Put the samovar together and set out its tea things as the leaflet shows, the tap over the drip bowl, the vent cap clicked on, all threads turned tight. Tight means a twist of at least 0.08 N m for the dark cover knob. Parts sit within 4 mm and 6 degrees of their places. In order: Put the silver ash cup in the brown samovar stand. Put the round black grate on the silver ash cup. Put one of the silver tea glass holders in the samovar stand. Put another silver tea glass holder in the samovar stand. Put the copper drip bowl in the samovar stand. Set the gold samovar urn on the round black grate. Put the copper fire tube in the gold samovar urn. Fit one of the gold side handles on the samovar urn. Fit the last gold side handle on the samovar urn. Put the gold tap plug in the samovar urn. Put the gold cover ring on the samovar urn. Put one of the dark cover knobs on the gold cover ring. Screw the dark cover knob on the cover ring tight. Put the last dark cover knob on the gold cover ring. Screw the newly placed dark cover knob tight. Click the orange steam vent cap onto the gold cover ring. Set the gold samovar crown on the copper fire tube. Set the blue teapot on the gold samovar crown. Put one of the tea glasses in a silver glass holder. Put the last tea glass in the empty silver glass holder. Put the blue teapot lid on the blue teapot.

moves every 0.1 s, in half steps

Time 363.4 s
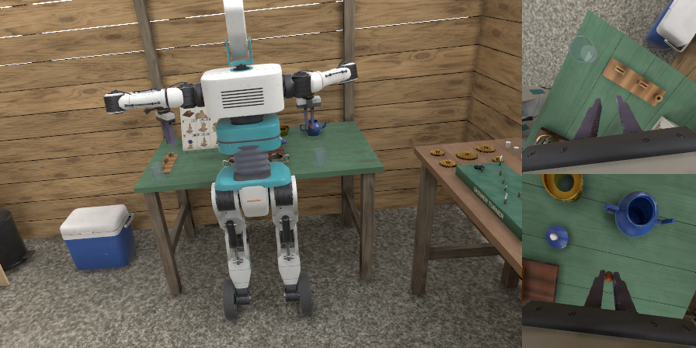C526 R549690774500600501599499512019e593605716 L366679730501600500436500577035e336600662

R435422425498442500500
R433422425496428500500
R433424425496418500500
R431426427498408500500e498468502
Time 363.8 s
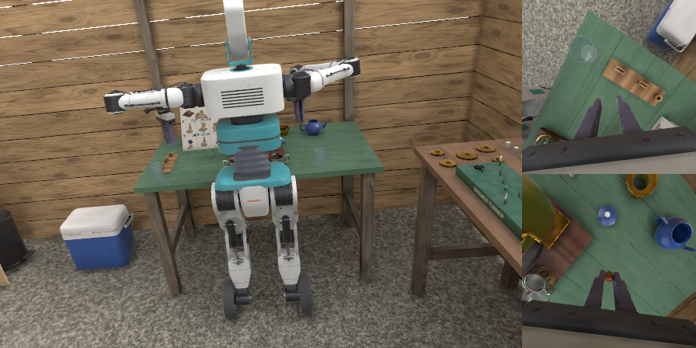C526 R535673758501600501578499562019e595599713 L366679730501600500436500577035e336600662

R429426427498402500500e492464510 Le498502500
R425426429496400500500e480466522
R423430431496398500500e472470530
R419432435498398500500e462466538
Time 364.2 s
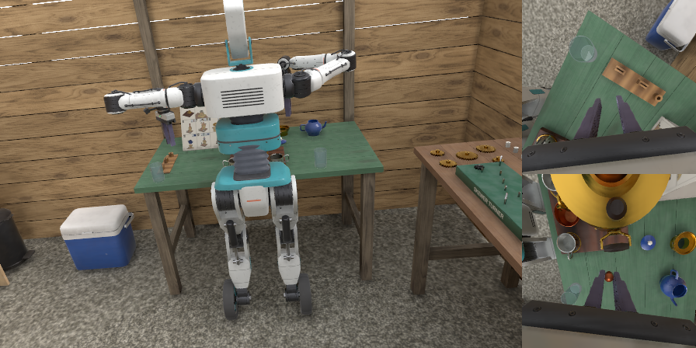C526 R520657742501600501515499599019e592592717 L366679730500600500436500577035e336600662

R415434437498398500500e448462547
R405440443496402500500e429460557
R397446451496406500500
R388458465498414502500
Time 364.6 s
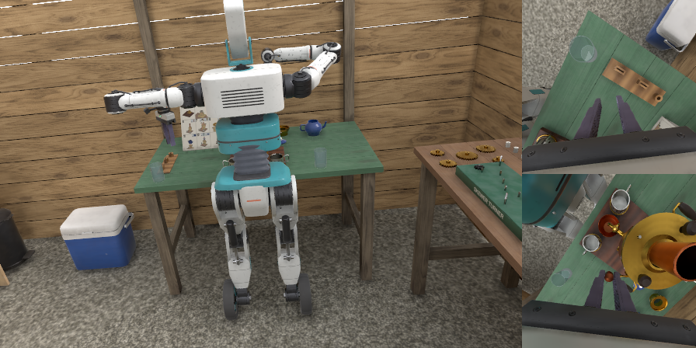C526 R499645730501600500445500584019e576583728 L366679730500600500436500577035e336600662

R384474481498422502500
R394494501498438502500
R410508515500454502500
R440512519500472502500
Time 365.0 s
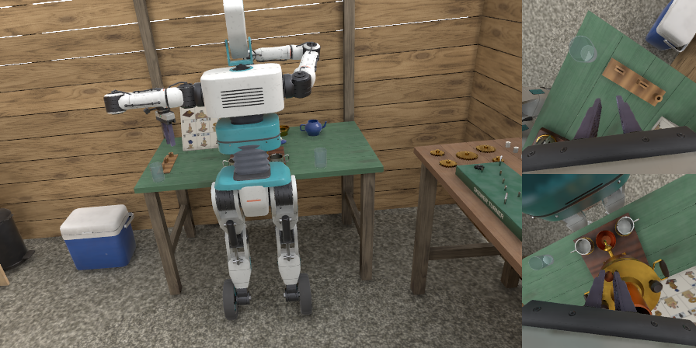C526 R479643730501600499417501555019e553582739 L366679730500600500436500577035e336600662

R466510514502486502500
R484506508502494502500
hold
hold
hold
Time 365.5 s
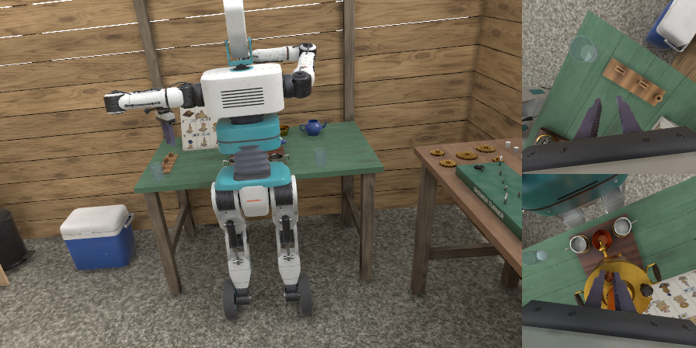C526 R475645732500600500413500549019e549583740 L366679730501600500436500577035e336600662

hold
hold
R502504500
R502510500
R500510500
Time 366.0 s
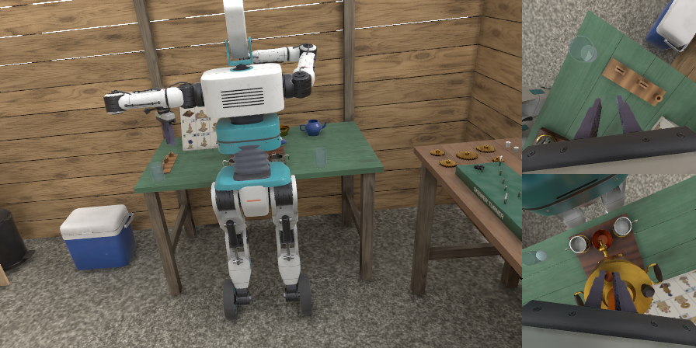C526 R475646732500600500413500549019e549584740 L366679730501600500436500577035e336600662

R500510500
R500510500
R500510500
R500508502
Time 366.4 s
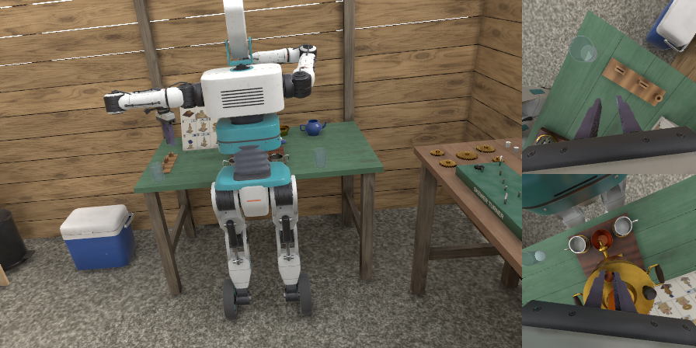C526 R475648732500600500413500550019e549585740 L366679730501600500436500577035e336600662

R500508502
R500510500
R500510500
hold
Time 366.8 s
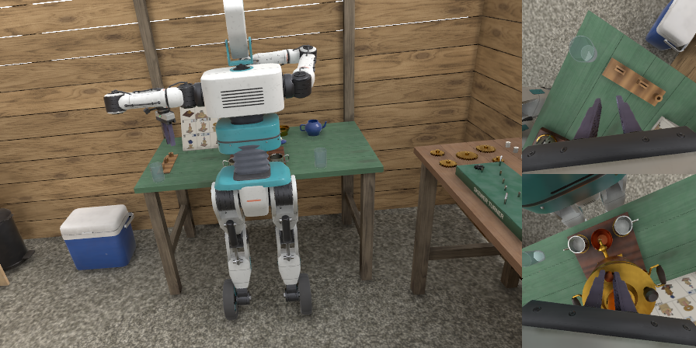C526 R475650732500600500413500550019e549586741 L366679730501600500436500577035e336600662

R500502500
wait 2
R500506500
R500510500
R500512500
R500516500
R500518500e500502500
R500520500
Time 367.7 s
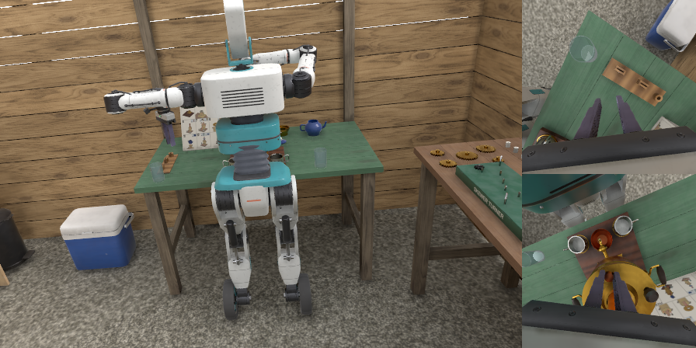C526 R475650732500600501413500550019e549586741 L366679730500600501436500577035e336600662

hold
hold
R500510500
R500502500498500500511
R500500500
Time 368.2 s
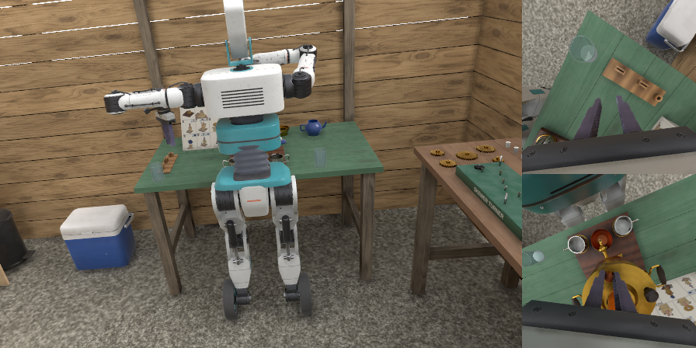C526 R475650732500600500413500550019e549585740 L366679730501600500436500577035e336600662

hold
hold
hold
hold
hold
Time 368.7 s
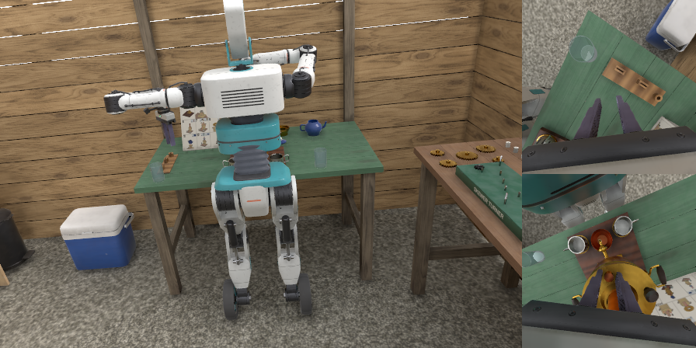C526 R475650732500600500413500550030e550585740 L366679730501600500436500577035e336600661

hold
R500486500
R500470500
R504448496
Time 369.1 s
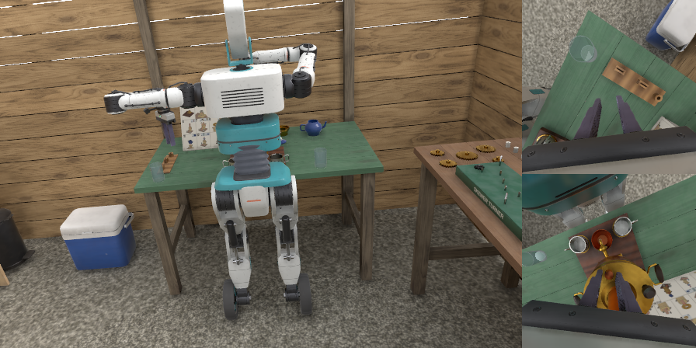C526 R475647732500600500413500550030e550584740 L366679730501600500436500577035e336600661

R512434490
R534438480
R558452475
R574474501
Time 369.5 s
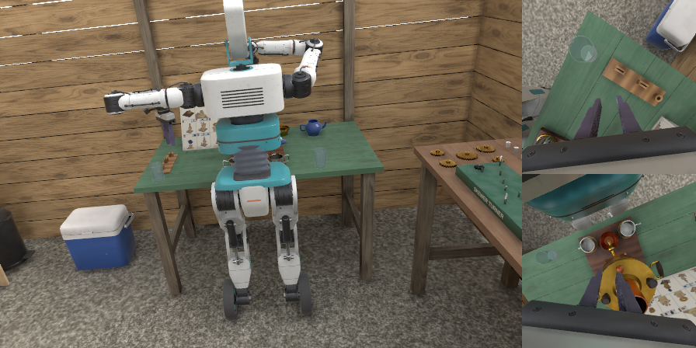C526 R482634728500600500413500550030e556578737 L366679730501600500436500577035e336600661

R580496537500504500529
R575514573502524500500e572522473
R565524599504544500540e558520475
R553532615506560502540e538520484
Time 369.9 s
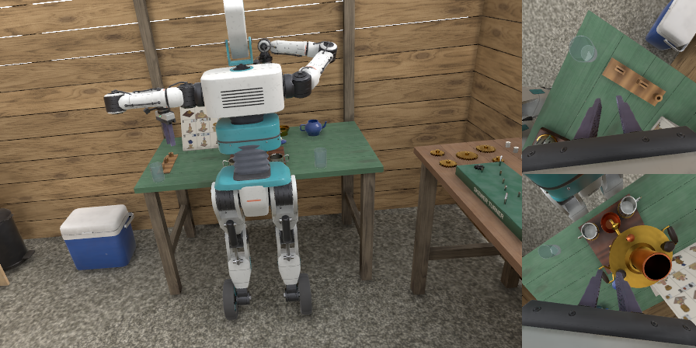C526 R499637746499600502427498568040e572582731 L366679730501600501436500577035e336600661

R545538620508572504540
R539542622508582506540
R533546622508588506540
R527554622510592508523
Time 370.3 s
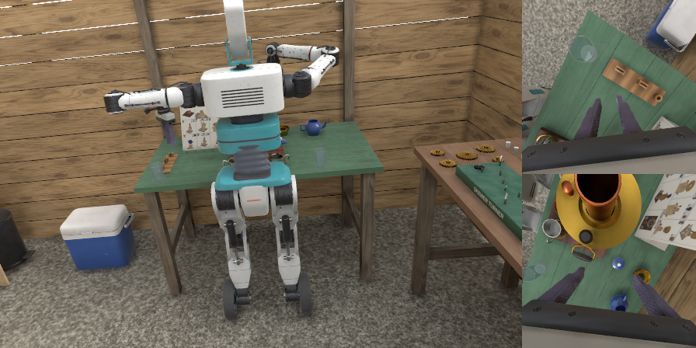C526 R507646772498600508480492598114e575588731 L366679730500600500436500577035e336600662

R525560620510594512500
R521566616510594514500
R519572614510594516500
R515580608510592518500
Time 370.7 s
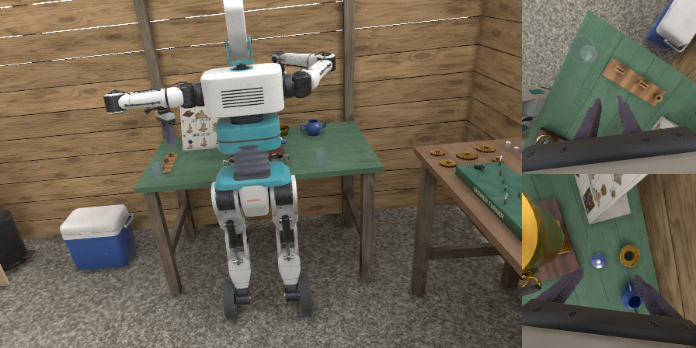C526 R512661796495599515549489586114e571595734 L366679730500600500436500577035e336600662

R513588602508588518500
R507598592506582518500
R503602582508574518500
R499600564506560514500
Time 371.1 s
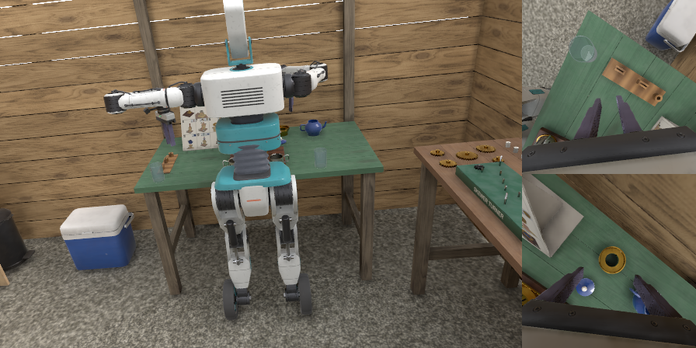C526 R514682815494597522590496544114e562607738 L366679730500600500436500577035e336600662

R497588548506544512500
R494564532506528508500
R492540518504516504500
R494518508
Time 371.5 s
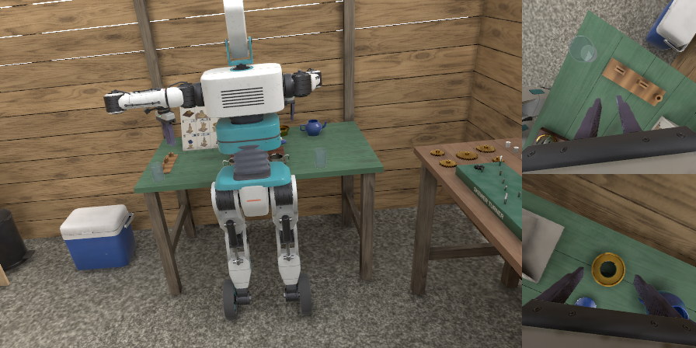C526 R514694821493597525596500527114e554615740 L366679730500600500436500577035e336600662

hold
hold
hold
R498508502
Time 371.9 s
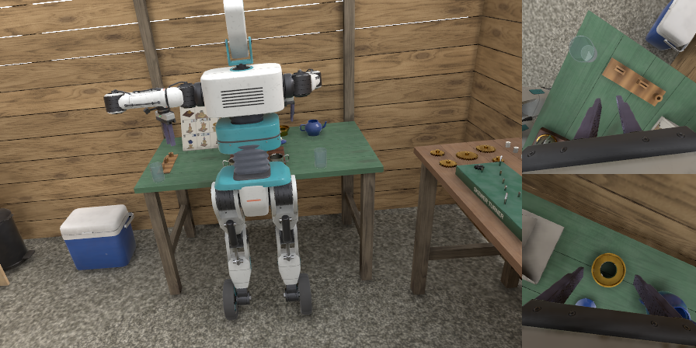C526 R514695821493597525596500527114e554615740 L366679730501600500436500577035e336600662

R498518502
R498534506
R498544510
R496548512
